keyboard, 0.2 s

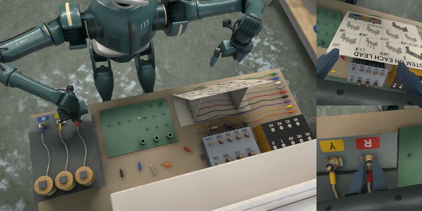R -243 1071 376, -4 100 9, 92 0 40, 12. L 366 806 543, 0 100 0, 97 0 25, 110. Base. Camera 1987, 11 92 38, 99 -11 0

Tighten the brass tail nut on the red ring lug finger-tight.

R> w3 k3 e7 l1 x6
